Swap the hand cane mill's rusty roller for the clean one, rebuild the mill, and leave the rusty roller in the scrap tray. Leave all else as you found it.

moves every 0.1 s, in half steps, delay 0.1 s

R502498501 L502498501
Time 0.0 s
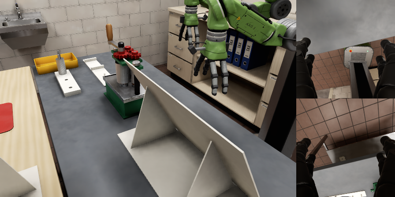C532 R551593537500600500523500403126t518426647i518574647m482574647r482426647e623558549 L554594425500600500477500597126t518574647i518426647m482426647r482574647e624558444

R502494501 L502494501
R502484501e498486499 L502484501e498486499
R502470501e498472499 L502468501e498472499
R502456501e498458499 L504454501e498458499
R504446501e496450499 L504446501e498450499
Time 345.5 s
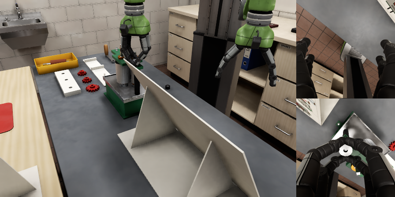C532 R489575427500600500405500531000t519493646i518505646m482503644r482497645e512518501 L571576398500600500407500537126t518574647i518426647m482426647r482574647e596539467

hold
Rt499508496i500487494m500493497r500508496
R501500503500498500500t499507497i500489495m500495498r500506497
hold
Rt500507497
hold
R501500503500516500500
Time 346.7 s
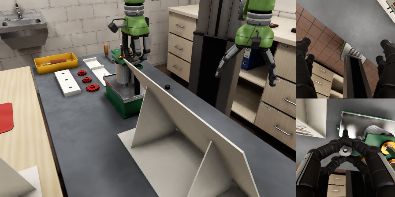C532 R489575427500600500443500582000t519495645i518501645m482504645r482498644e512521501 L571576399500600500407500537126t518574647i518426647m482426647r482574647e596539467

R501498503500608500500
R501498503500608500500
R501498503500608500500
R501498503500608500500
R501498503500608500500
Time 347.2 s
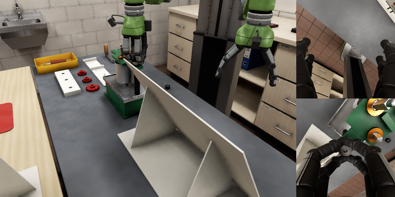C532 R489575427500600500547500588000t519494646i518501645m482505645r482499644e512528500 L571576399500600500407500537126t518574647i518426647m482426647r482574647e596539467

R501498503500608500500
R501498503500608500500
R501498503500608500500
R501498503500608500500
R500498504500608500500
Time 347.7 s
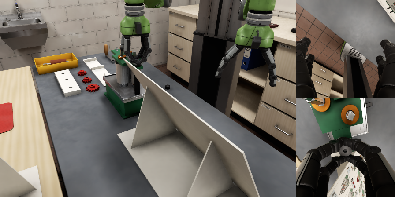C532 R489575427500600500598500519000t519494646i518501645m482505645r482499644e512531499 L571576398500600500407500537126t518574647i518426647m482426647r482574647e596539467

R500498504500608500500
R500498504500608500500
R500498504500608500500
R500498504500608500500
R500498504500608500500e497502501
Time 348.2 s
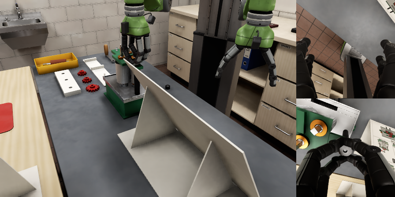C532 R489575427500600500562500422000t519494646i518501645m482505645r482499644e511536497 L571576398500600500407500537126t518574647i518426647m482426647r482574647e596539467

R501498505500608500500r500508496
R501498505500608500500e498502499
R502498504498608499500e498502499
R502498504500608500500e497498501
R501496505500608500500
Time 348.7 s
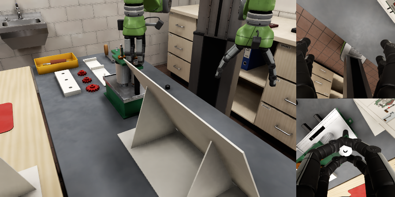C532 R489575427500600500478500402000t519494646i518501645m482505645r482499644e511536497 L571576398500600500407500537126t518574647i518426647m482426647r482574647e596539467

R502496504500608500500
R501498503499608502500
R502496504500592500500
R502496504500552500500
hold
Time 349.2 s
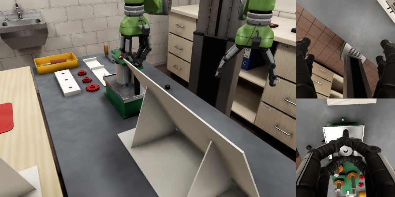C532 R489575427500600500410500456000t519495646i518501645m482506645r482500644e511539496 L571576399500600500407500537126t518574647i518426647m482426647r482574647e596539467

hold
R502498504
R502500504500492500500t499506497i500493496m500492496r500504497
R502500504500456500500t499498499i500503499m500501499r500495500
R502498504500416500500t499491501i500512501m500508501r500487502
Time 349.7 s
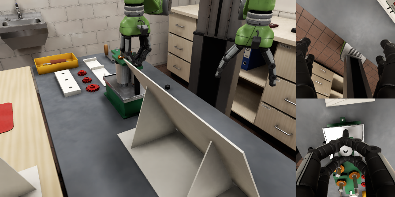C532 R489575427500600500415500448000t519495645i518502645m482505645r482498644e511539496 L571576399500600500407500537126t518574647i518426647m482426647r482574647e596539467

R502498504498396499500t499489502i500514502m500510502r500486503
R501498503498392499500t500490502i500513502m500511503r500487503
R501498503500392500500t500496500m500509502r500492501
R500498504500392500500t500499500i500502500m500504501r500498500
R500500504500394500500t500501500i500499500m500499500r500501500
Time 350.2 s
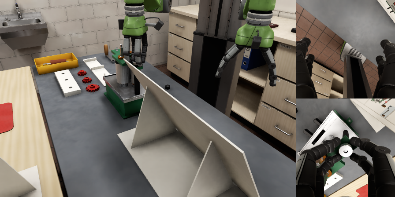C532 R490575427500600500485500401017t518484647i518517647m482517647r482483647e511537497 L572576399500600500407500537126t518574647i518426647m482426647r482574647e596539467

R498498503500394500500
R500498504500392500500
R501498503500392500500
R501498503500394500500
R500498504500394500500
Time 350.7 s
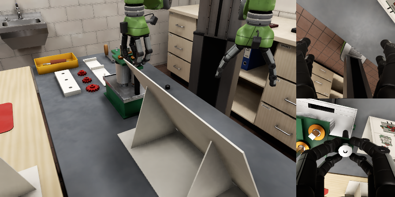C532 R489575427500600501574500433015t518485647i518515647m482515647r482485647e511533498 L571576399500600500407500537126t518574647i518426647m482426647r482574647e596539467

R500498504498394499500
R498498503498392499500
R499498502500392500500
R501498503499394502500
R501498503499394502500
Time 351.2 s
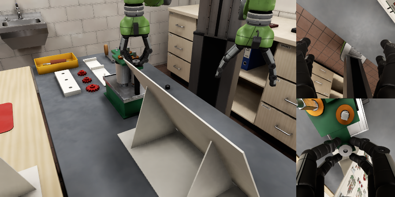C532 R489575427500600501597500524014t518485647i518515647m482515647r482485647e511529499 L571576399500600500407500537126t518574647i518426647m482426647r482574647e596539467

R500498504500392500500
R500498504500392500500
R500498504500394500500
R501498503500394500500
R501498503498392499500
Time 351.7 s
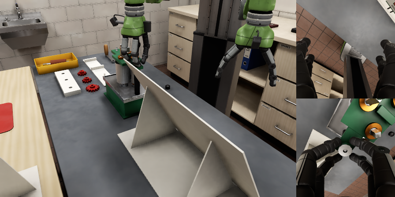C532 R489575427500600501534500594014t518485647i518515647m482515647r482485647e512525500 L571576399500600500407500537126t518574647i518426647m482426647r482574647e596539467

R501500503498392499500
R500498504500394500500
R500498504500394500500
R501498503500392500500
R501500503500392500500e498494499
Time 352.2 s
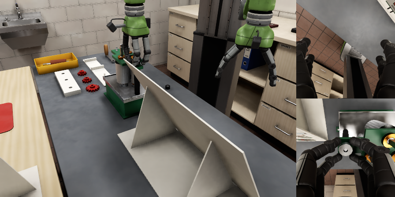C532 R489575427500600500441500581014t518485647i518515647m482515647r482485647e512520501 L571576398500600500407500537126t518574647i518426647m482426647r482574647e596539467

R499498502498394499500e498504499
R498498503498394499500e498504499
R500498504500400500500
R500498504500436500500
R501498503500476500500
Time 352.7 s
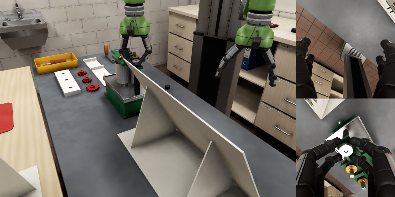C532 R489575427500600500400500501014t518485647i518515647m482515647r482485647e512519501 L571576399500600500407500537126t518574647i518426647m482426647r482574647e596539467

hold
hold
Rt500503500i500497500m500497500r500503500
Rt500506500i500495500m500494500r500506500
R500498504i500495500
Rt500506500i500494500m500494500r500506500
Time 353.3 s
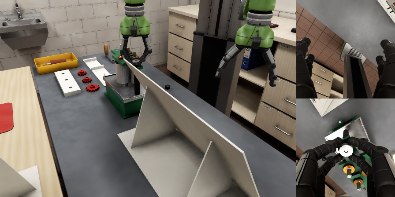C532 R489575427500600500400500497006t518490647i518512647m482511647r482489647e512519501 L571576398500600500407500537126t518574647i518426647m482426647r482574647e596539467

Rt500506500i500494500m500494500r500506500
Ri500494500m500494500r500506500
Rt500503498i500496498m500495498r500504498
Rt500507496i500490495m500489495r500510495
R500500504500506500500t500509496i500487494m500487494r500512494
R501498503500544500500r500512495
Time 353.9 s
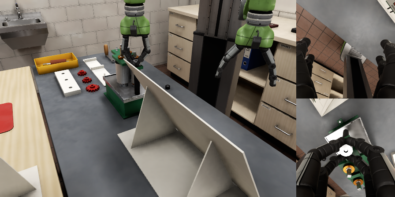C532 R489575427500600500400500497000t518494646i518508647m482507647r482494647e512519501 L571576398500600500407500537126t518574647i518426647m482426647r482574647e596539467

R501498503500584500500
R501496503499604502500m500489495
R501496503499606502500t499507497i500489495m500488494r500511495
R501498503500608500500t499508496i500487494m500487493r500512494
R501498503498608499500t499509496m500486493r500513494
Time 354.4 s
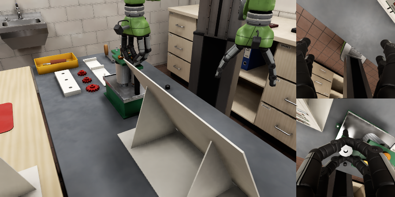C532 R489575427500600500428499569000t519497646i518504646m482504646r482497646e512524500 L571576398500600500407500537126t518574647i518426647m482426647r482574647e596539467

R500496504500608500500t499508496m500487494r500512494
R500496504500608500500i500488494
R501496503500608500500t499507497i500490495m500489495r500510495
R501496503499608502500
R501496503500608500500
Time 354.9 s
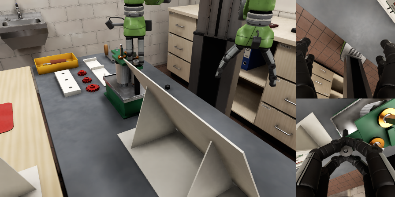C532 R489575427500600500508500600000t519497646i518504646m482504646r482497646e512528500 L571576398500600500407500537126t518574647i518426647m482426647r482574647e596539467

R502496504500608500500t499506497i500491496m500490495r500509496
R501496503500608500500
R501496503500608500500
R502496504500606500500
R502498504500606500500
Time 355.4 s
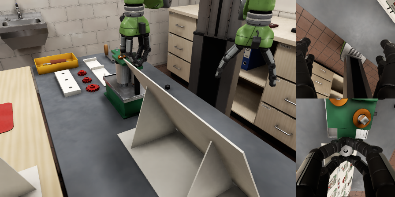C532 R489575427500600500588500548000t519497646i518504646m482504646r482497646e512532499 L571576398500600500407500537126t518574647i518426647m482426647r482574647e596539467

R501496503500608500500
R500496504500608500500
R500498504500608500500
R501496503500608500500
R502496504500608500500e496502495
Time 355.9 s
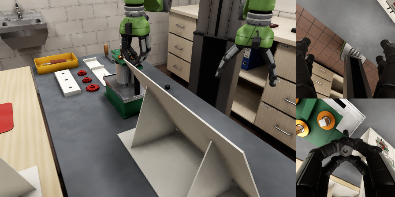C532 R489575427500600500583500445000t519496646i518504646m482504646r482497646e511537497 L571576398500600500407500537126t518574647i518426647m482426647r482574647e596539467

R502496504500608500500e497496498
R501496505498608499500
R502496504498608499500e498498499 Le499502497
R502496504500608500500
R502496504500608500500
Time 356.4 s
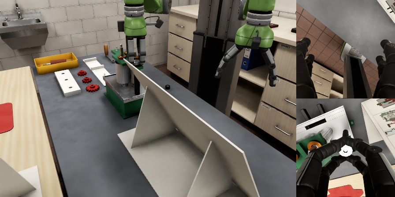C532 R489575427500600500509500400000t519496646i518504646m482504646r482497646e511537497 L571576398500600500407500537126t518574647i518426647m482426647r482574647e596539467

R502496504500608500500
R502496504500608500500
R501496503500608500500
R501496503500600500500
R502496504499564502500
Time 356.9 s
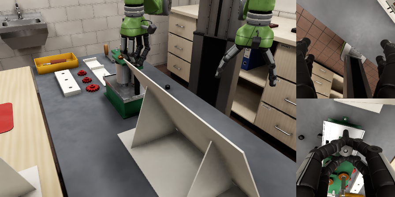C532 R489575427500600500422500437000t519497646i518504646m482504646r482497646e511539496 L571576399500600500407500537126t518574647i518426647m482426647r482574647e596539467

hold
R501496503498504499500t499505497i500492496m500491496r500508496
Rt499506498i500491496m500490496r500509496
Rt499507497i500490495m500489495r500510495
hold
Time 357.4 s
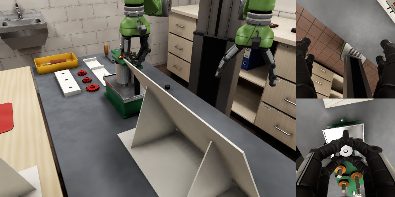C532 R489575427500600500407500462000t519496646i518504646m482504646r482497646e511540496 L571576399500600500407500537126t518574647i518426647m482426647r482574647e596539467

Rt499503497i500494496m500494496r500505496
Rt499495499i500504499m500503499r500495499
Rt499489500i500510500m500510500r500489500
Rt500489501i500511501m500511501r500488501
Rt500490501i500511501m500511501r500489502
Rt500497500i500505500m500506500r500492501
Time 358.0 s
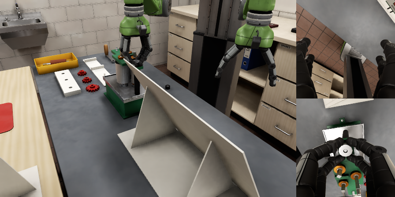C532 R489575427500600500407500462007t518488646i518511646m482511646r482489646e511540496 L571576399500600500407500537126t518574647i518426647m482426647r482574647e596539467

Ri500501500m500501500r500498500
R500500504500492500500r500501500
R500498504500456500500t500501500
R500498504500416500500
R500498504500396500500
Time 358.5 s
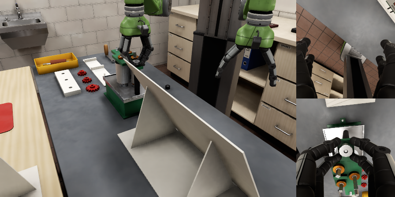C532 R489575427500600500413500450015t518485646i518516646m482516647r482484647e511540496 L571576398500600500407500537126t518574647i518426647m482426647r482574647e596539467

R501498505500394500500
R500498504500394500500
R500498504500392500500
R500498504500392500500
R500498504500394500500
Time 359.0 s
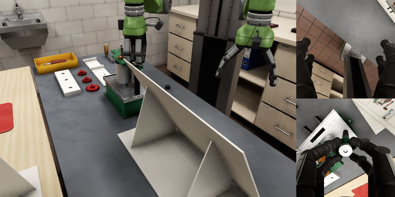C532 R489575427500600500502500400014t518485646i518515646m482515647r482485647e511537497 L571576398500600500407500537126t518574647i518426647m482426647r482574647e596539467

R501498503500394500500
R501498503500394500500
R501498503500392500500
R500500504500392500500
R500498504498392499500
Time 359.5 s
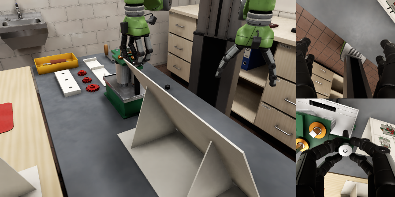C532 R489575427500600500584500446014t518485646i518515646m482515647r482485647e511533498 L571576398500600500407500537126t518574647i518426647m482426647r482574647e596539467

R501498503498394499500
R501498503500394500500
R498498503500392500500
R500498504500392500500
R500498504499394502500
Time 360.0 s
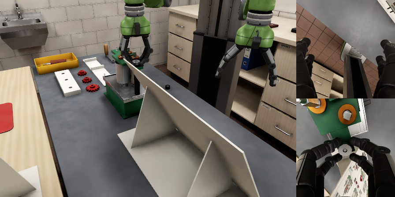C532 R489575427500600500595500531014t518485646i518515646m482515647r482485647e511530499 L571576399500600500407500537126t518574647i518426647m482426647r482574647e596539467

R501498503499392502500
R501498503500392500500
R501498503500392500500
R500498504500394500500
R500498504500394500500
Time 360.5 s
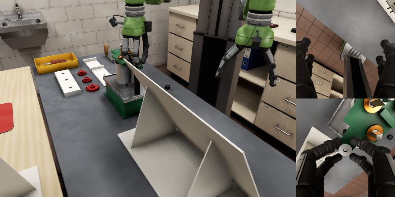C532 R489575427500600500527500596014t518485646i518515646m482515647r482485647e512526500 L571576399500600500407500537126t518574647i518426647m482426647r482574647e596539467

R501498503498394499500
R501498503498392499500
R498498503500392500500
R500498504500394500500
R500498504500394500500
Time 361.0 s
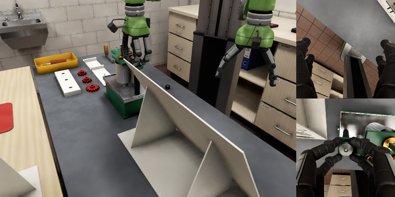C532 R489575427500600500435500576014t518485646i518515646m482515647r482485647e512522501 L571576399500600500407500537126t518574647i518426647m482426647r482574647e596539467

R500500504500392500500
R501498503500400500500
R501498503500436500500
hold
hold
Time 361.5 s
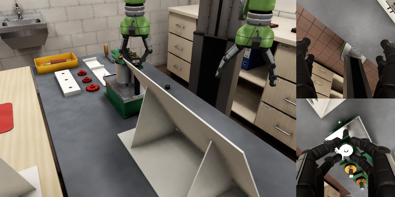C532 R489575427500600500400500500014t518485646i518515646m482515647r482485647e512518501 L571576398500600500407500537126t518574647i518426647m482426647r482574647e596539467

hold
Rt500504500i500496500m500495500r500505500
hold
Rt500504500i500495500m500495500r500505500
Rt500504500i500495500m500495500r500505500
Rt500504500i500495500m500494500r500505500
